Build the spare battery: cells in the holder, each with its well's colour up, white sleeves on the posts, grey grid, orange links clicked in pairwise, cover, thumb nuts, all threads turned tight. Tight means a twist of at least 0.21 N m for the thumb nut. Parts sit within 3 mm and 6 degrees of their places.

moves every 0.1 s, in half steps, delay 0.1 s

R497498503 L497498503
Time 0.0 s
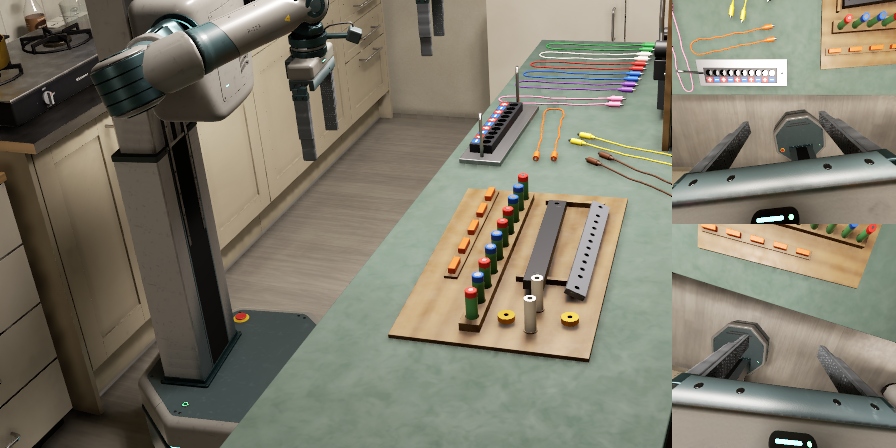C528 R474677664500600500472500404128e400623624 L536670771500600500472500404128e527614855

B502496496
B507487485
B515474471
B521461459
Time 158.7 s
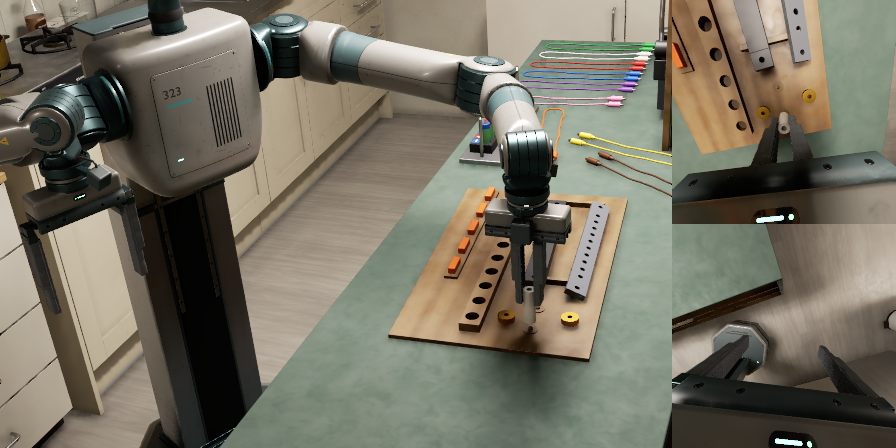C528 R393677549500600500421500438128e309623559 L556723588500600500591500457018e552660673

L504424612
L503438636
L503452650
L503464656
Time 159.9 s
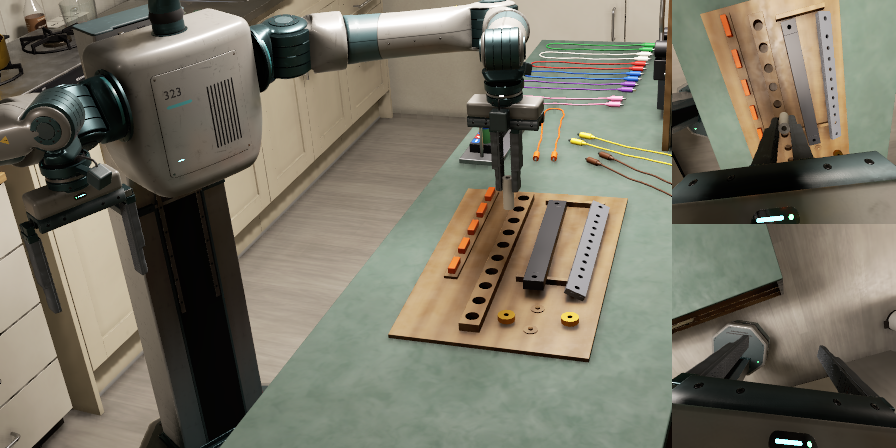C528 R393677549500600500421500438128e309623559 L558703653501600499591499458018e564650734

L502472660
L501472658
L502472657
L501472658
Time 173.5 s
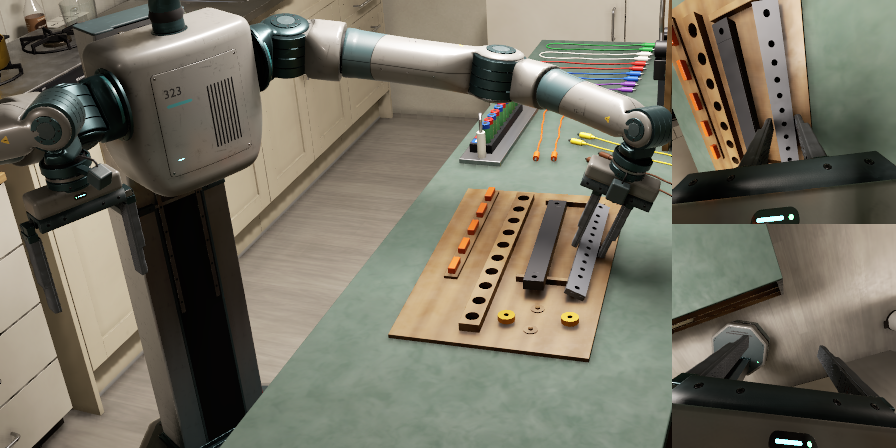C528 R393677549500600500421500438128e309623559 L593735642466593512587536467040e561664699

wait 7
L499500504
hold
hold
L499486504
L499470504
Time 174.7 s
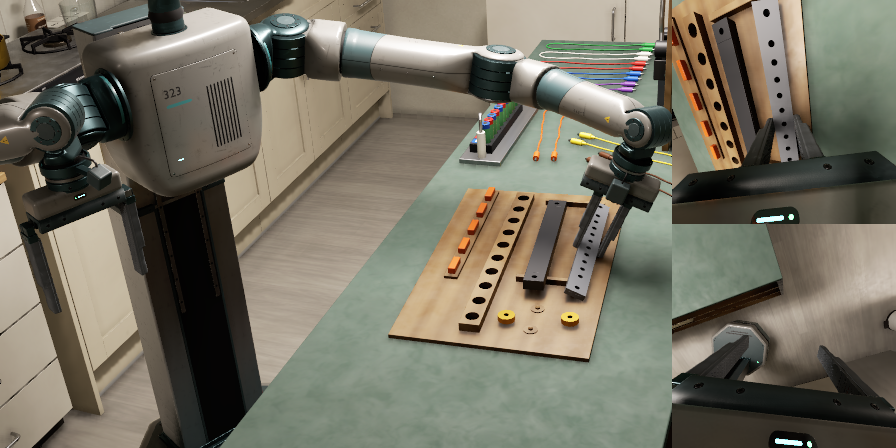C528 R393677549500600500421500438128e309623559 L593735643466593512587536467035e561664699

L497448511
L495430523
L491422550498500496500
L488424579497502494500
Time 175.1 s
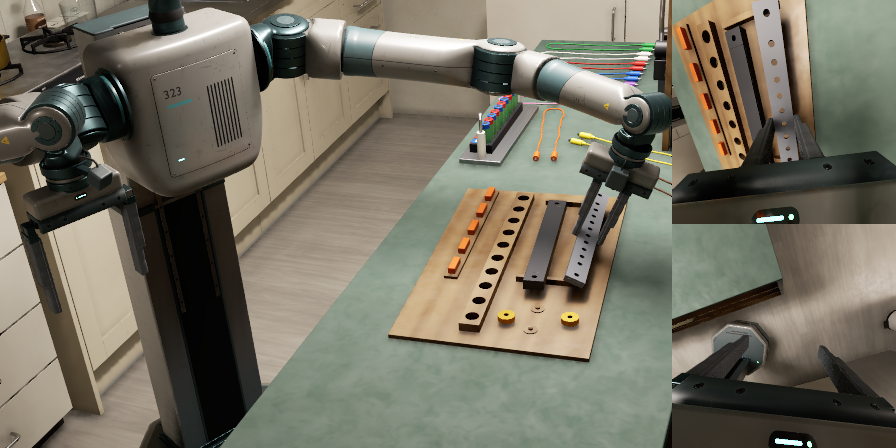C528 R393677549500600500421500438128e309623559 L593728645466593513587536467035e562661702

L485432611496502493500
L483444631496502493500
L481456645496502493500
L479464649497502492500
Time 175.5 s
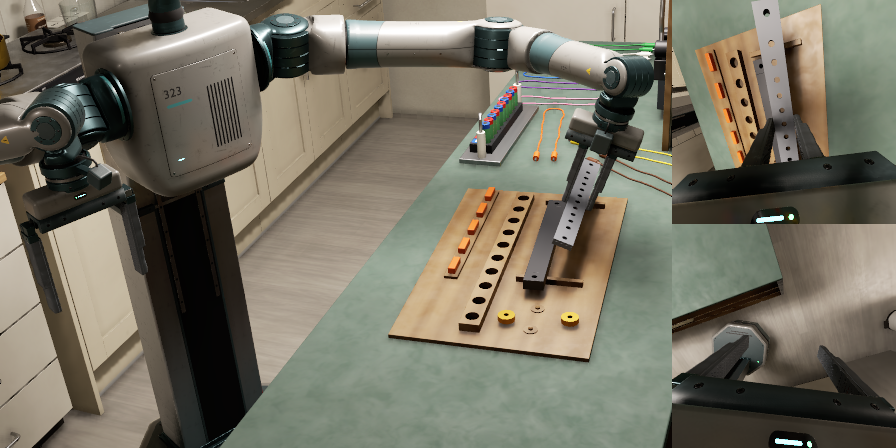C528 R393677550500600500421500438128e309623559 L591718661471595511588531465035e565657722

L478468650497502492500
L478470650497502492500
L479472652496502493500
L479472652496502493500
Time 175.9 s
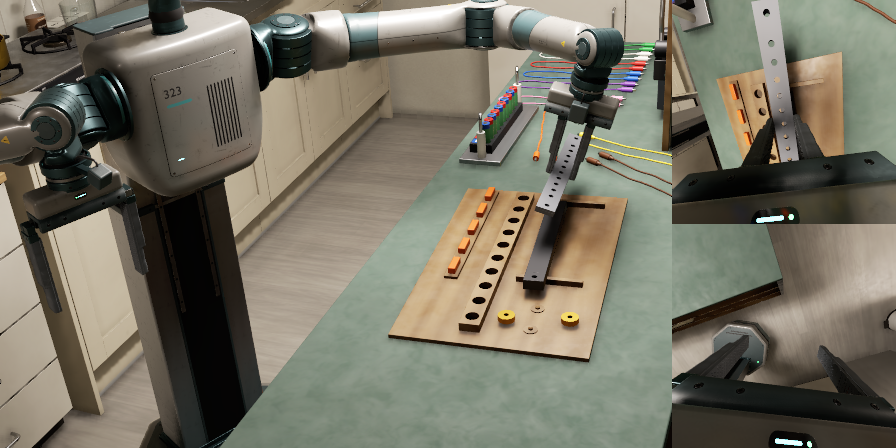C528 R393677550500600500421500438128e309623559 L588713684476597509589525463035e562653749

L479470652497502492500
L478470650497502492500
L478470650497502492500
L478470650497502492500
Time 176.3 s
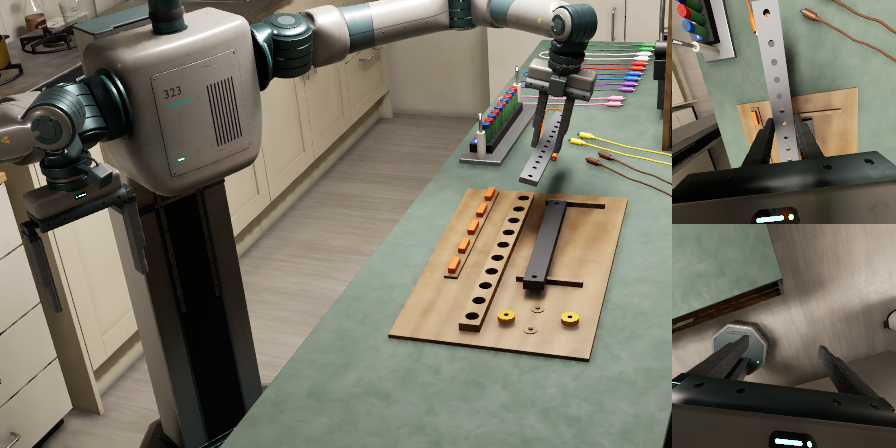C528 R393677550500600500421500438128e310623559 L585709708481598507590520462035e553648772

L481470650497502492500
L481470650497500492500e412470612
L479470649497500492500e405470605
L479472649496502490500e399472600
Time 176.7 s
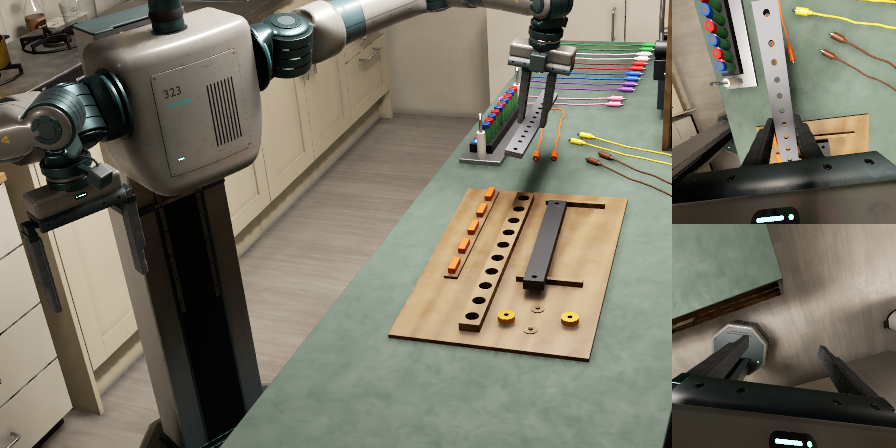C528 R393677550500600500421500438128e310623559 L583705732486599505591515461035e540642792

L478472650497502492500e399476591
L478470650498502490500
L478470650498502490500
L478472650497502489500
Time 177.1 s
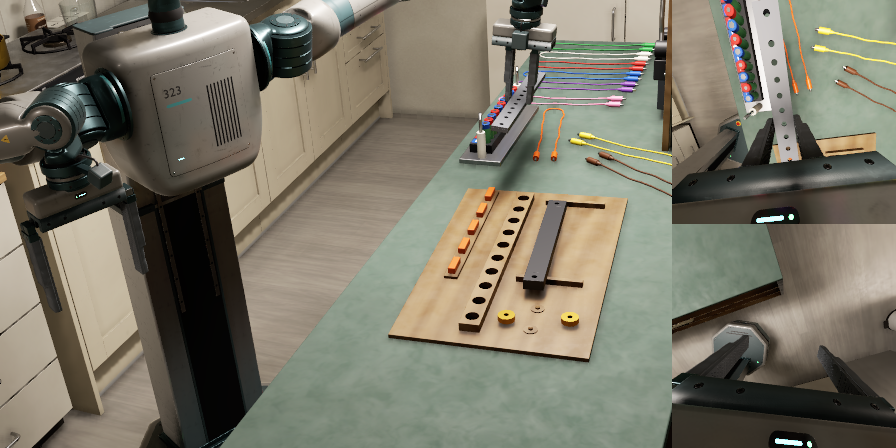C528 R393677550500600500421500438128e310622559 L580701755491600503591509459035e524638807

L478474650496502490500e392488563
L479480649496502490500e398494555
L480492639497502492500e410502544
L483506625498500493500e422502536
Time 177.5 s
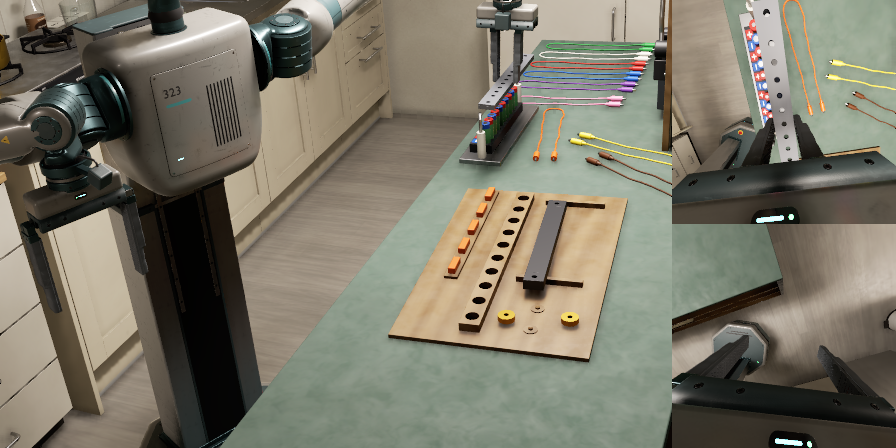C528 R393677550500600500421500438128e310623559 L577697779497600500591503458035e506636818

L485522597500500494500e443508525
L489536570
L494540541
L496536521
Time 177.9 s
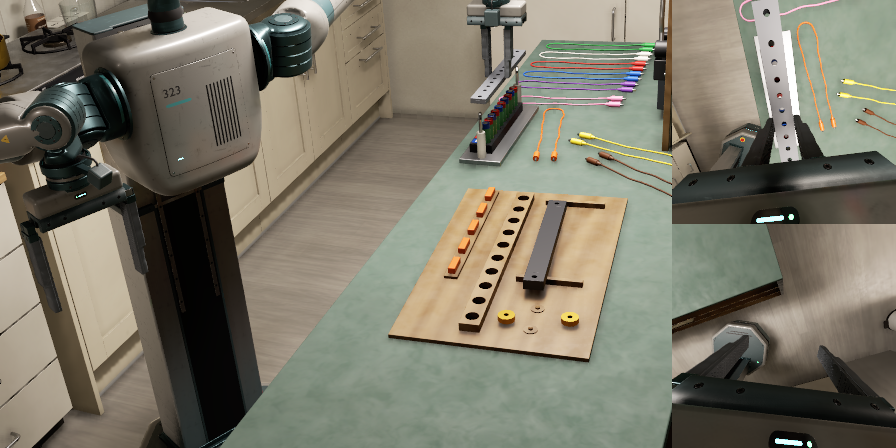C528 R393677550500600500421500438128e310622559 L575701794499600500591501458035e496637823

L496524510
L496514504
hold
hold
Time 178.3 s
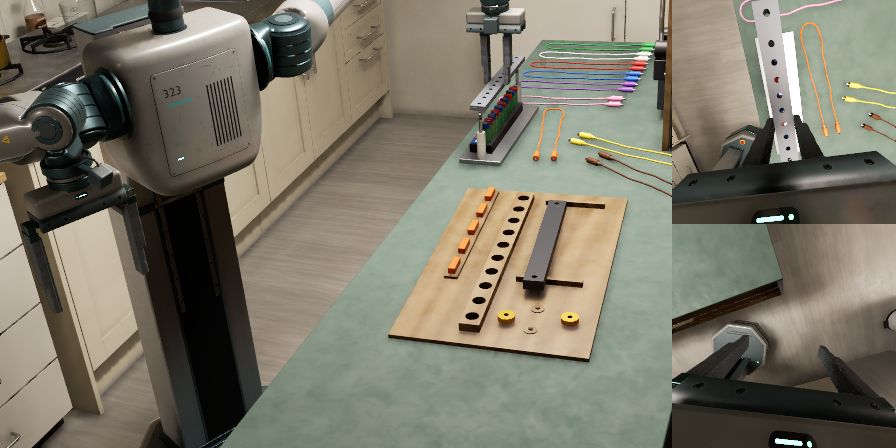C528 R393677550500600500421500438128e310622559 L574705796499600500591501458035e495638824

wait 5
L499496499
hold
hold
hold
L497504500
L499508499
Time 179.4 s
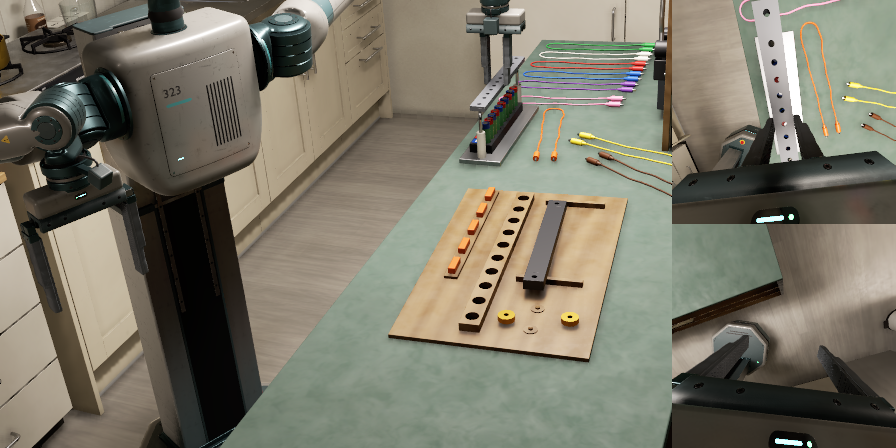C528 R393677550500600500421500438128e310622559 L574706795499600500591501458035e495638824

L499512499
L499512499
L497514500
L497512500
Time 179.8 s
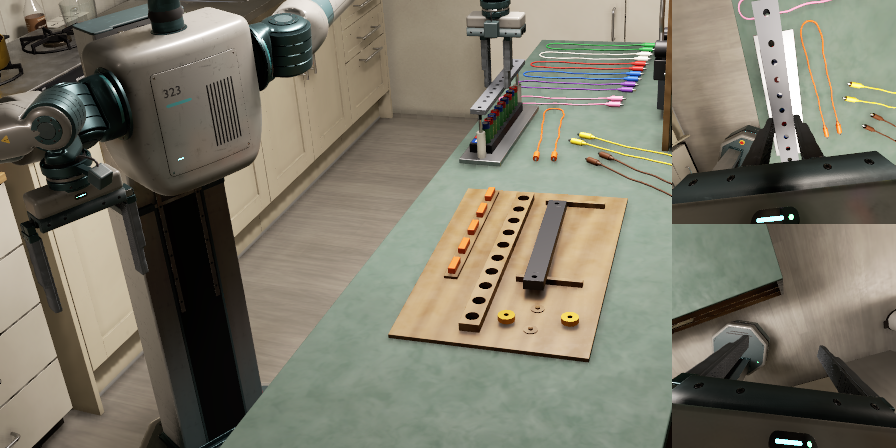C528 R393677550500600500421500438128e310622559 L575708795499600500591501458035e495638823

hold
hold
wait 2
L499502501
L497506503
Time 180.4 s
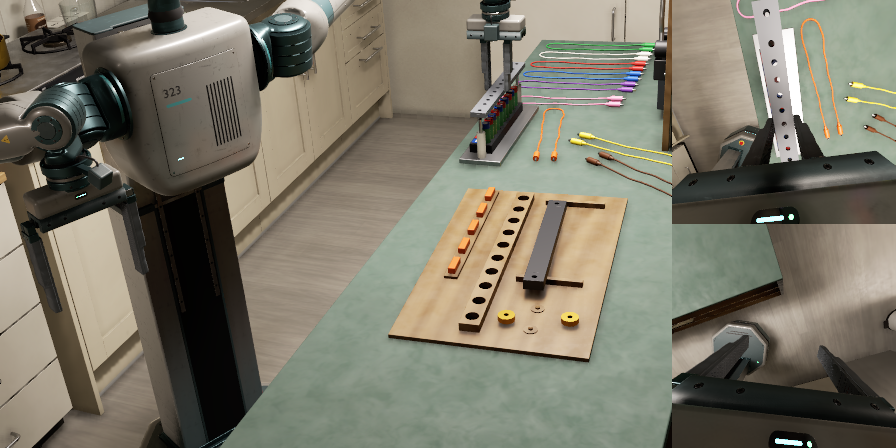C528 R393677550500600500421500438128e310622559 L575709795499600500591501458035e495638824

L499512501
L499514501
L499520501e499514501
L499522501
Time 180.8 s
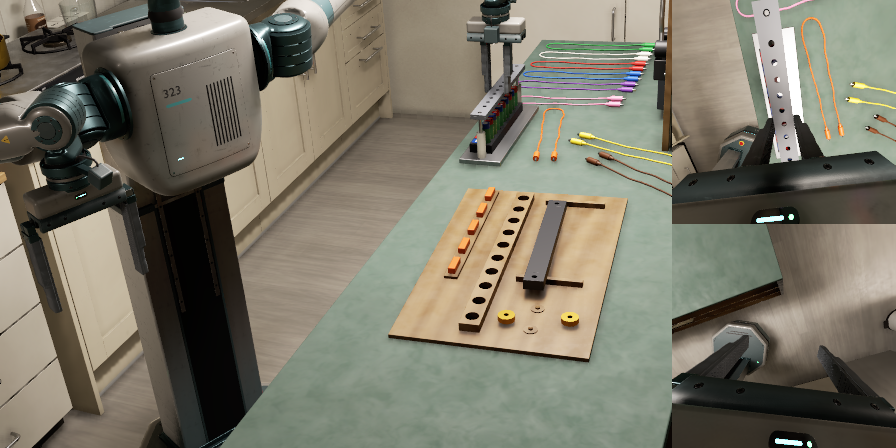C528 R393677550500600500421500438128e310622559 L575711795499600500591501458035e495639823

L497518500
hold
hold
hold
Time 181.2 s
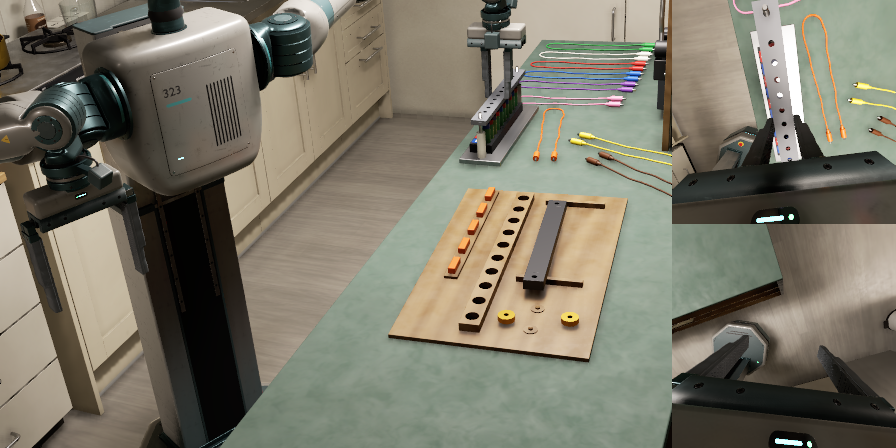C528 R393677550500600500421500438128e310622559 L575714795499600500591501458035e495640824

hold
L499510501
L499524501
L499532501
L499530501
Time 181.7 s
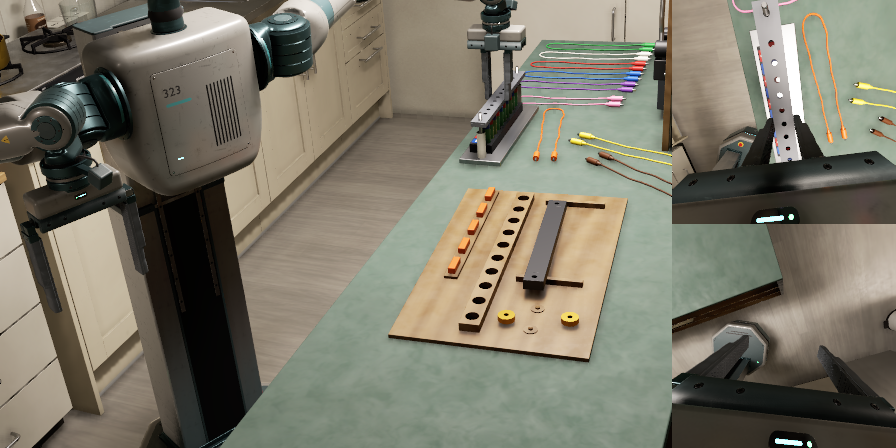C528 R393677550500600500421500438128e310622559 L575716795499600500591501458035e495641824

L496520502
hold
hold
hold
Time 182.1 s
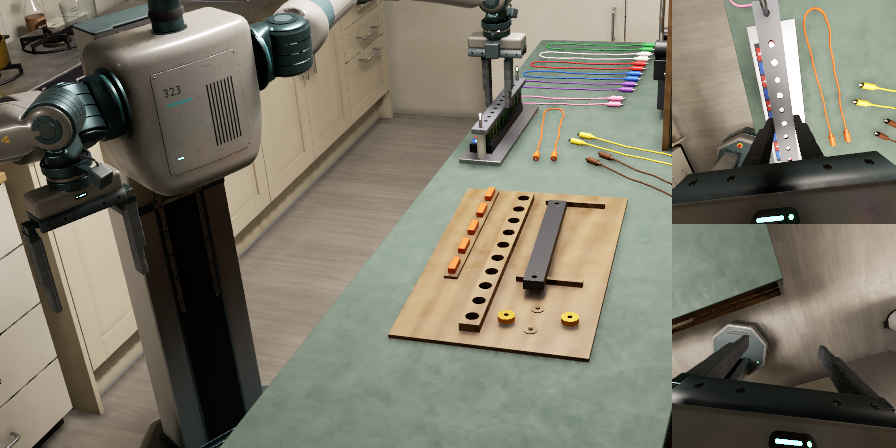C528 R393677550500600500421500438128e310622559 L575720795499600500591500458035e496641823

L499500501
hold
L499500501500500500512
hold
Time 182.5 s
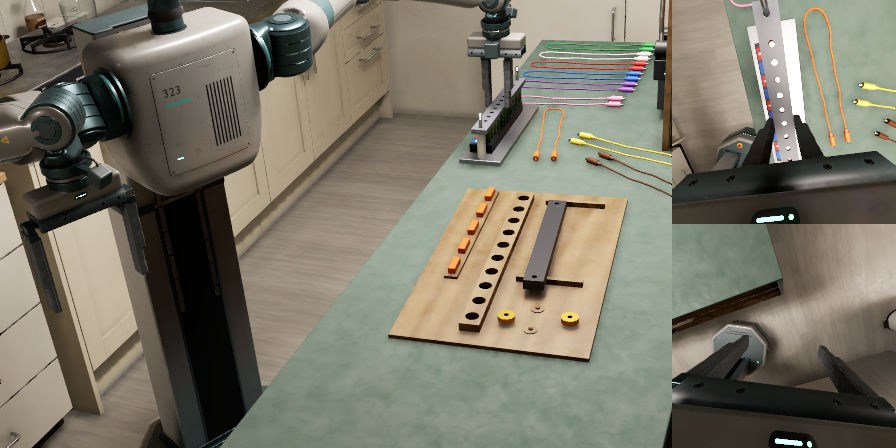C528 R393677550500600500421500438128e310622559 L575720795500600500591500458035e495641824

hold
hold
L497496500
L497482500
L497464500
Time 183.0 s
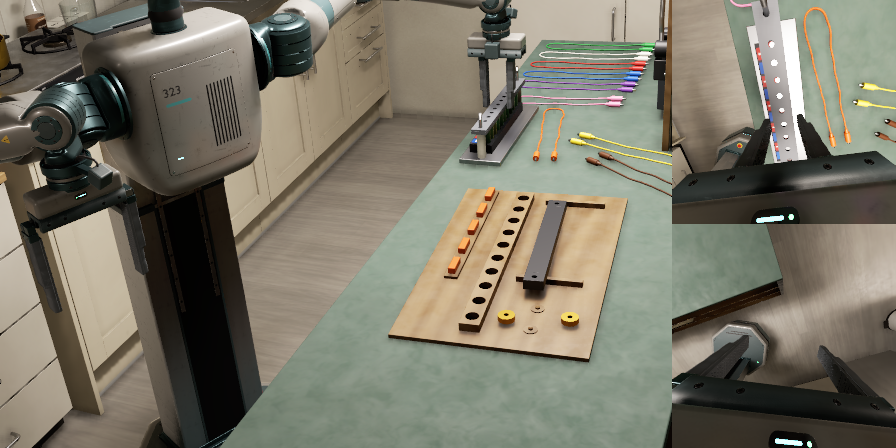C528 R393677550500600500421500438128e310622559 L575720795500600500591500458047e495641824

L497438500e497486500
L498418496e493484502
L494412480e497486500
L489420456500500500497
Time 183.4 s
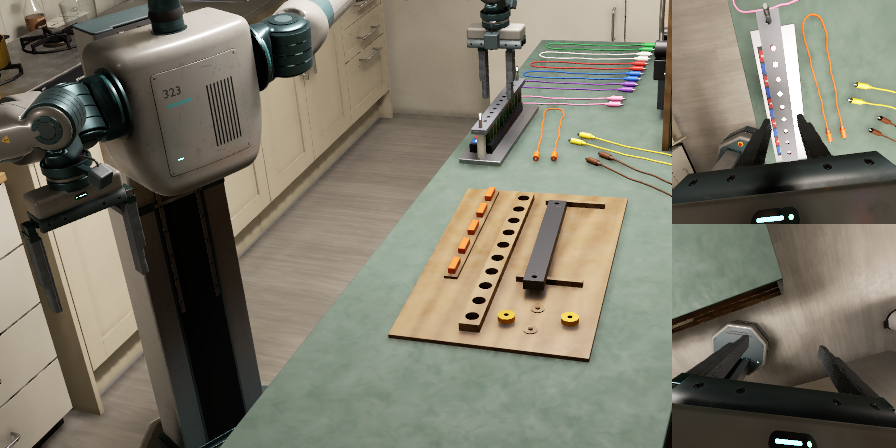C528 R393677550500600500421500438128e310623559 L574713795500600500591500458047e495640824

L480442420500498500500
L474462389500498500497
L469486368500498500500
L466502356500496500500e546502481
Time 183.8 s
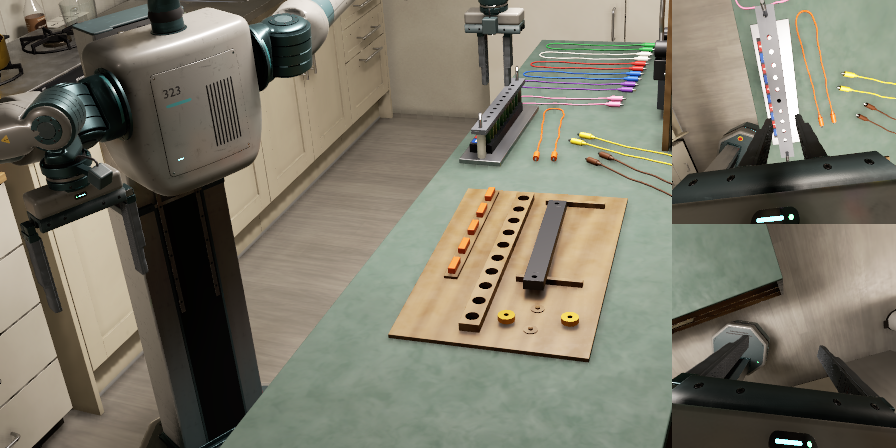C528 R393677550500600500421500438128e310623559 L572702785500600500591500459041e497637823

L466512351e562510473
L466518348499496501495
L466520348497496500500
L466522348
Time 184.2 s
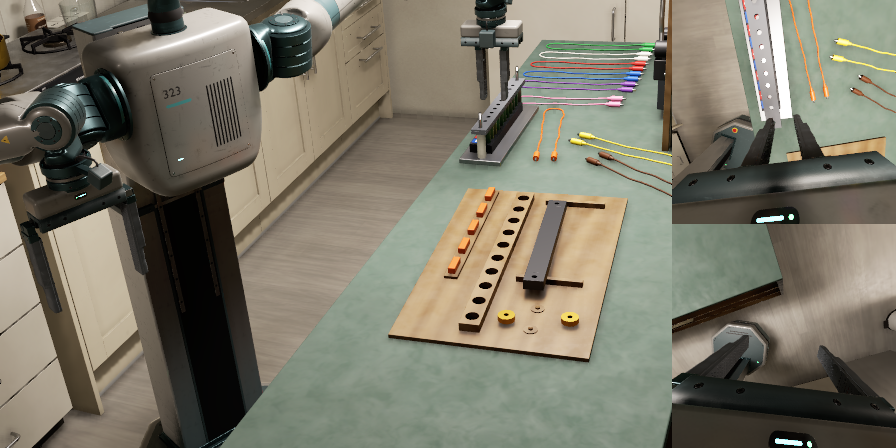C528 R393677549500600500421500438128e310622559 L568703762500600501592500460036e505637819

L464522349497496500500e593514440
L463522348499496501495e602518431
L464530349e606520421
L466538354499496501500e604522417
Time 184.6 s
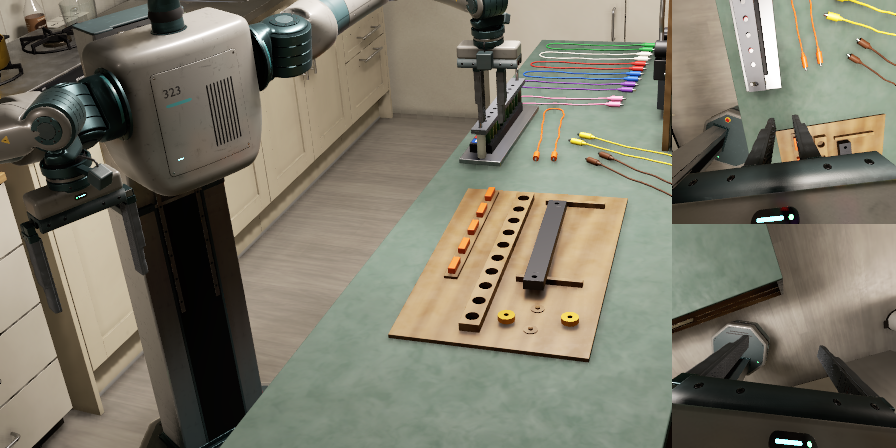C528 R393677550500600500421500438128e310623559 L563707738500600500593500462031e519639811

L469554371
L474568392499498499500
L481582427499498499500
L488588458499500499497
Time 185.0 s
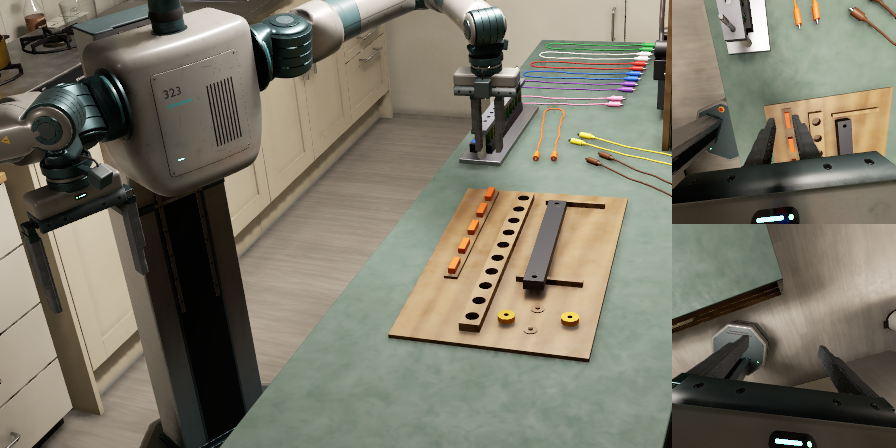C528 R393677549500600500421500438128e310623559 L558715716500600501593500464031e535642798

L493580482
L496564496
L497538500
hold
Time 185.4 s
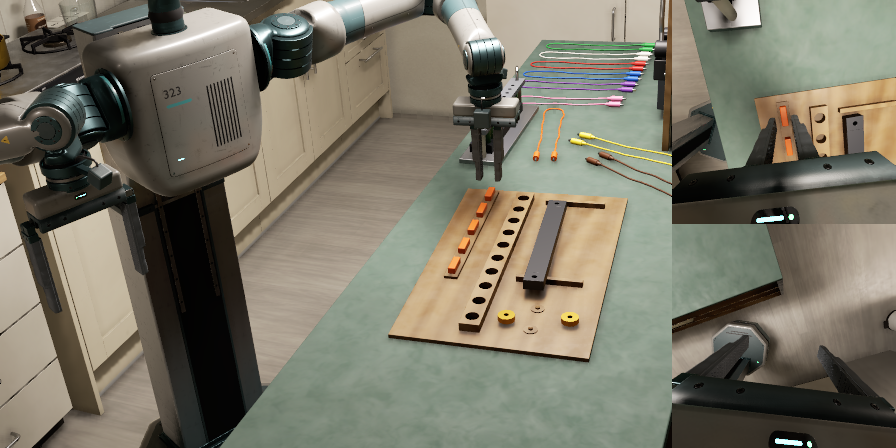C528 R393677550500600500421500438128e310623559 L557728711500600501593500464028e540644792

hold
hold
L499500501
hold
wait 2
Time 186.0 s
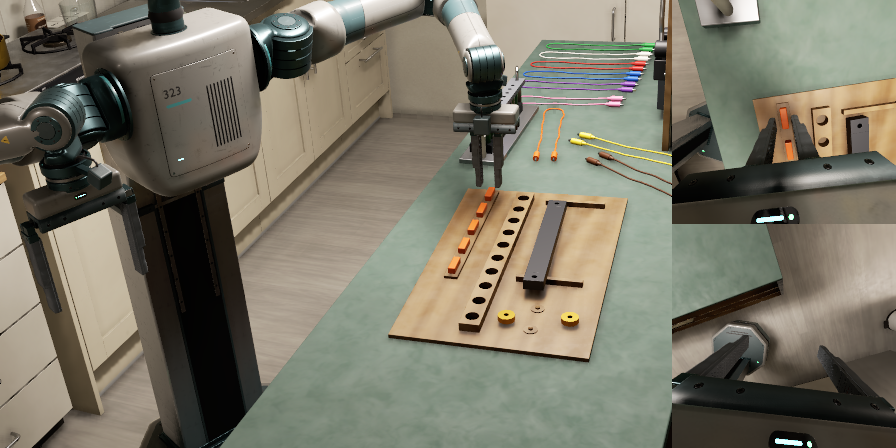C528 R393677549500600500421500438128e310623559 L557730711500600500593500464028e540644792

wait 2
L497510500
L499522499
L499530499
L500530500
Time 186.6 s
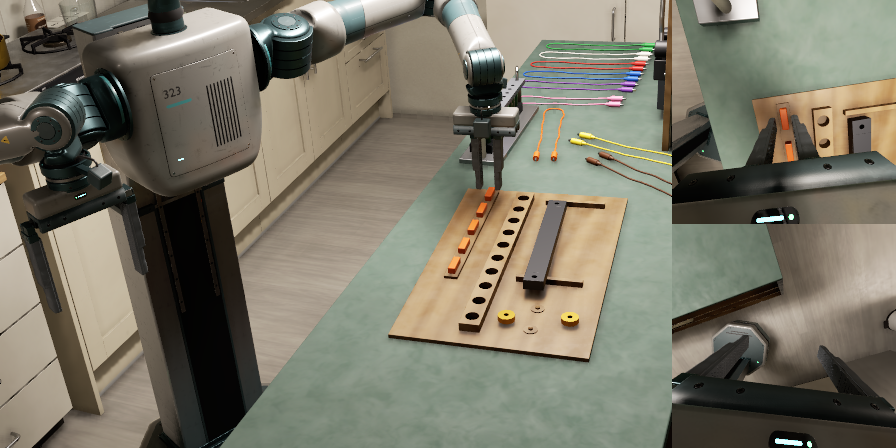C528 R393677550500600500421500438128e310623559 L557733711500600500593500464028e540644792

L500520500
hold
hold
L499500501500500500471
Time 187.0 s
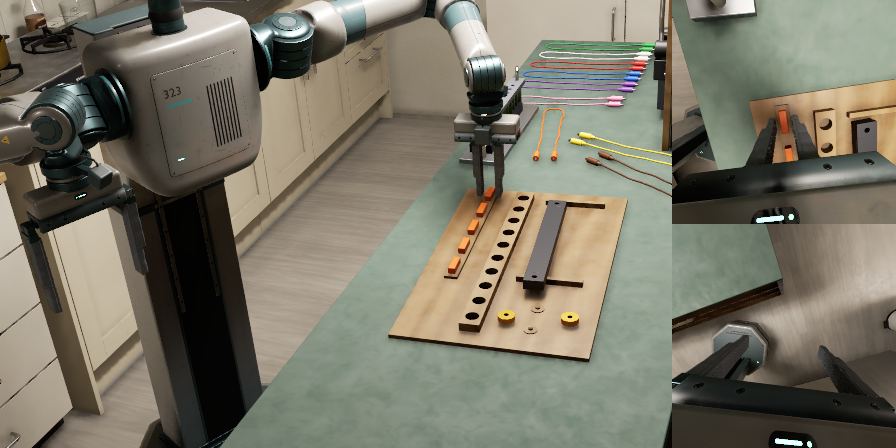C528 R393677549500600500421500438128e310623559 L557736711500600500593500464028e541645791

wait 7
L499500501
hold
hold
L499484501
L499466501
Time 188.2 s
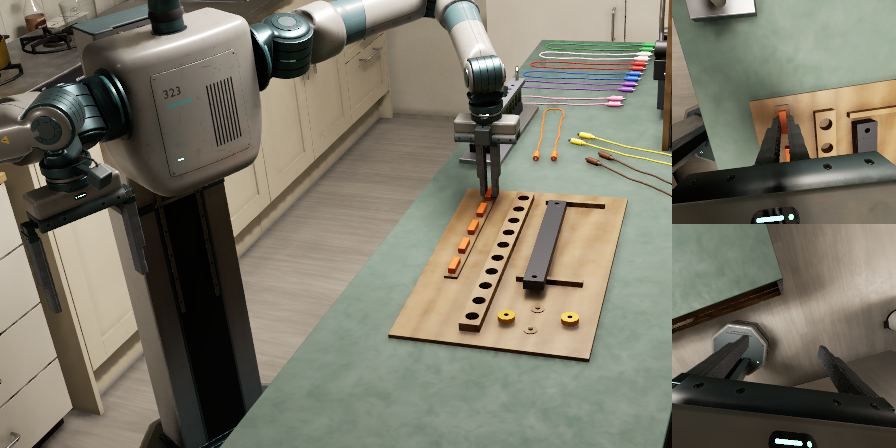C528 R393677549500600500421500438128e310623559 L557736711500600500593500464012e541645791

L500436500
L500412503
L503398514
L506394531e472492535
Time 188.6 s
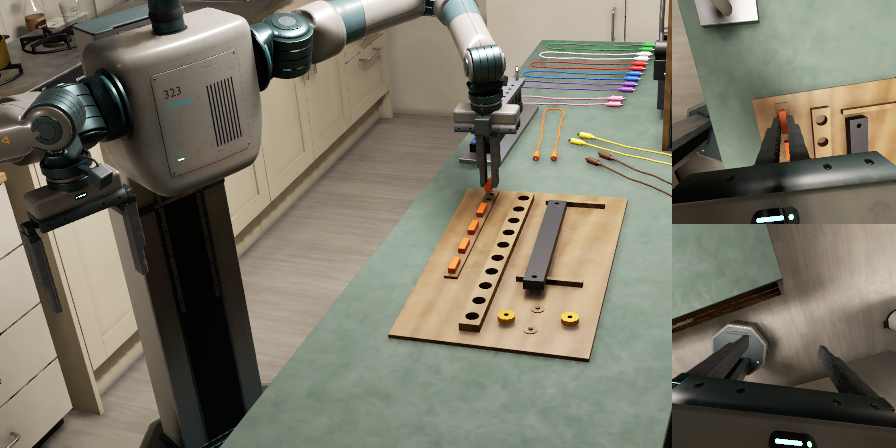C528 R393677550500600500421500438128e310623559 L557728711500600500593500464012e540644792

L516404565
L523418597
L531438624500502500500
L533452639
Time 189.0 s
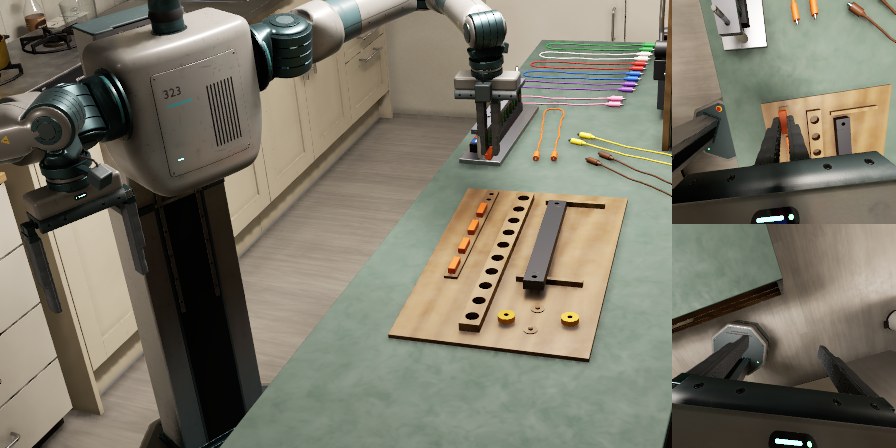C528 R393677549500600500421500438128e310623559 L559713718500600500593500464012e533642800

L536464648500504500500e405484573
L537472649e409486563
L539476651e414490556
L539476651501502499500e423492546
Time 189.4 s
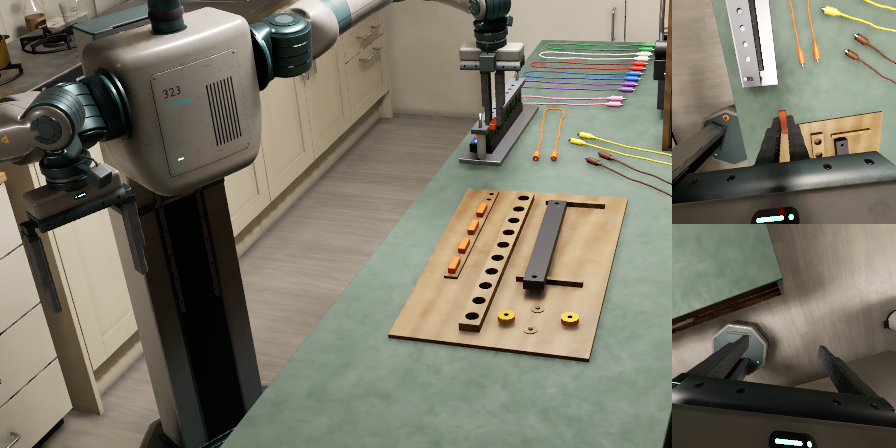C528 R393677550500600500421500438128e310623559 L565707741500600499593500462012e518639812

L539474653501502499500e429494540
L539476653e438494532
L537478652501504499500e448494525
L537476652e461494518
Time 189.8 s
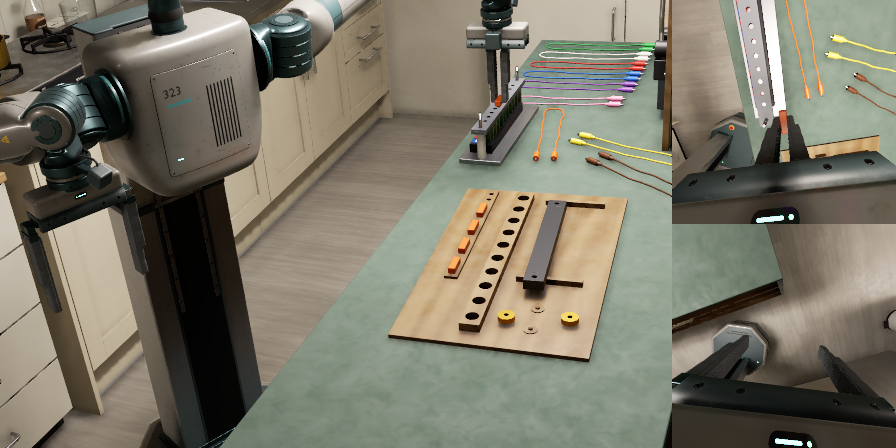C528 R393677550500600500421500438128e310623559 L572703764500600499592500461012e506638819

L537476652e466496515
L537476652503502500500e478494509
L539478651e487496505
L539482651503502500500e497496500
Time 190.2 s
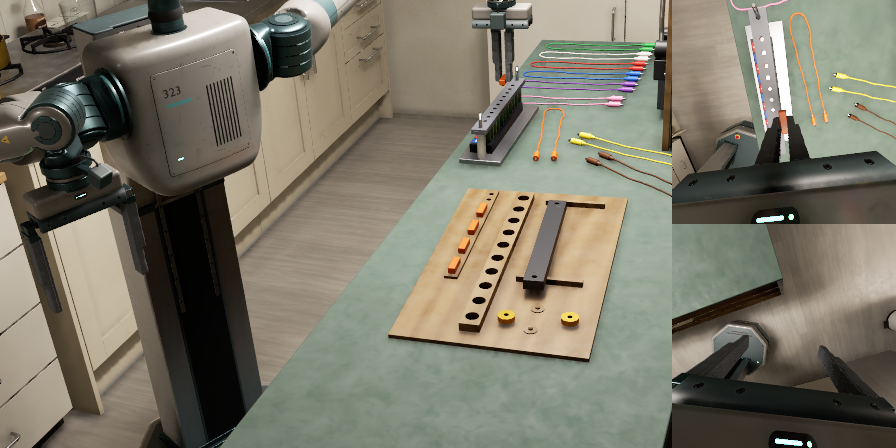C528 R393677550500600500421500438128e310623559 L577700785500600499592500460012e500637822

L537494646501502499500e508498497
L534510638501504499500e513504495
L528536610e517510494
L519556579e515516495
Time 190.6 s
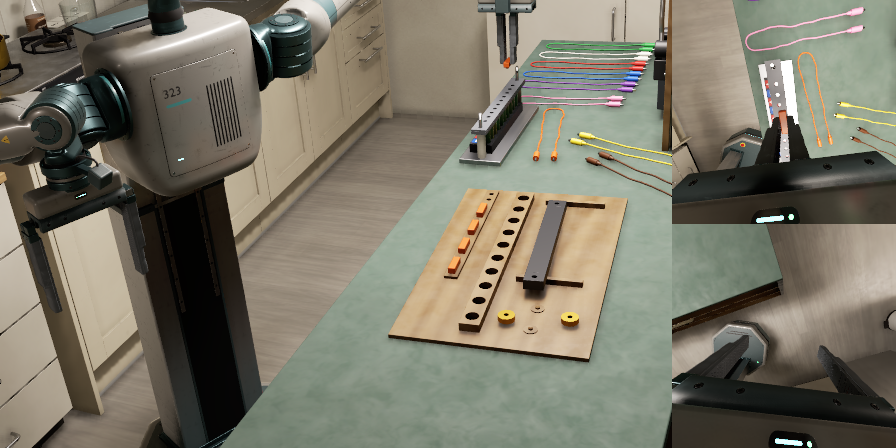C528 R393677550500600500421500438128e310623559 L584698811500600499591500459012e500637821

L511570544e507524498
L505570521e506526500
L502560507
L497548503
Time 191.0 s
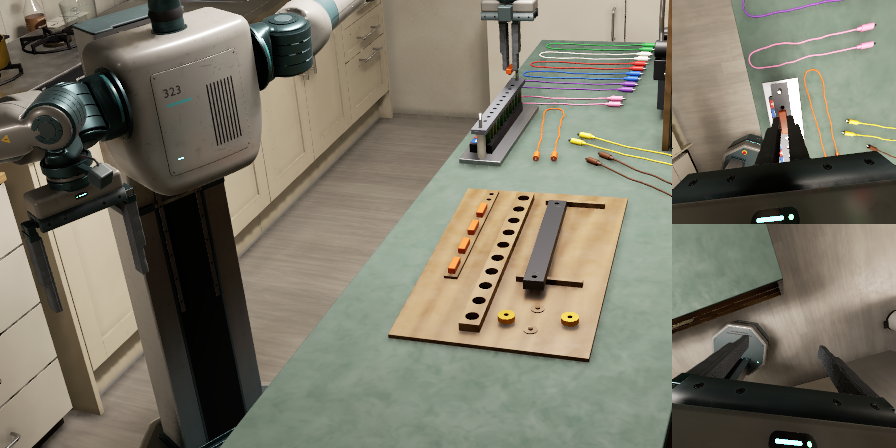C528 R393677550500600500421500438128e310622559 L587708821500600499591500458012e502640821

L499530501
hold
hold
L497500500
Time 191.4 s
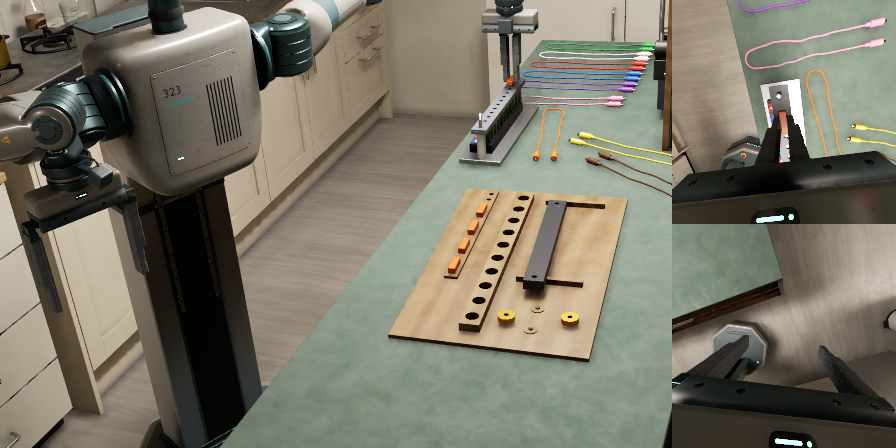C528 R393677550500600500421500438128e310622559 L587715821500600500591500458012e502642821

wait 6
L497496500
hold
hold
L494500500
L494504500
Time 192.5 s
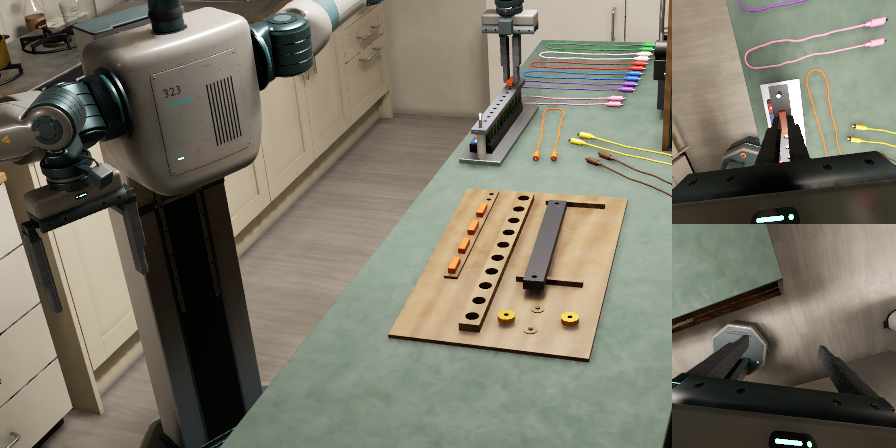C528 R393677550500600500421500438128e310622559 L587715821500600500591500458012e502642821

L494508500
L496512502
L497518500
L497524500
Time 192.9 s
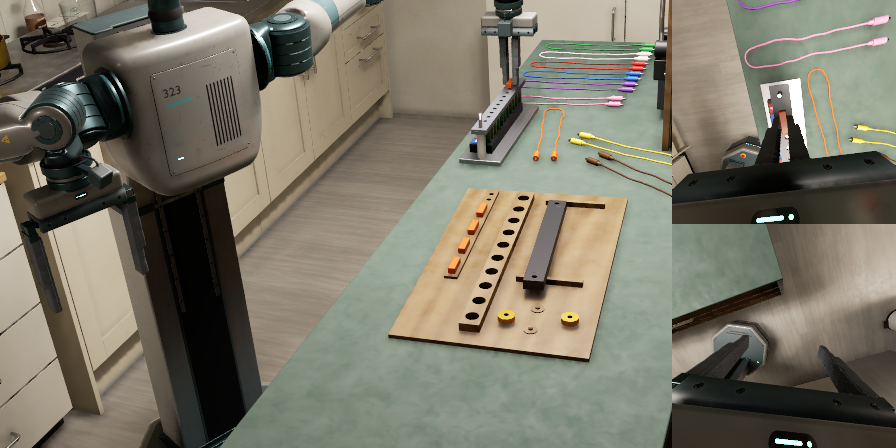C528 R393677550500600500421500438128e310622559 L586717821500600500591500458012e502642821

L497526500
L497534500
hold
L497534500
